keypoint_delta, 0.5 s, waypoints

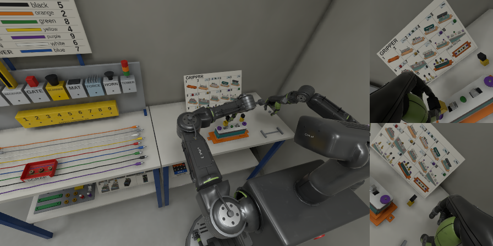R 548 633 732, 2 100 0, -43 1 90, 22, tips 15 21 124, 15 73 125, 6 44 74, -10 40 66, -22 39 59. L 290 644 669, 0 100 0, 28 0 -96, 11, tips 16 -28 124, 16 -63 125, 7 -45 62, -10 -43 56, -22 -41 51. Base. Camera 815, 5 72 69, 100 -7 0

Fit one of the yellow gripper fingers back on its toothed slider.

R501500500497500504501500496t500501500i500500500m500500500r500500500l501500500 L519506506492500510498500489t501488497i502511496m500500500r500501500l500500500
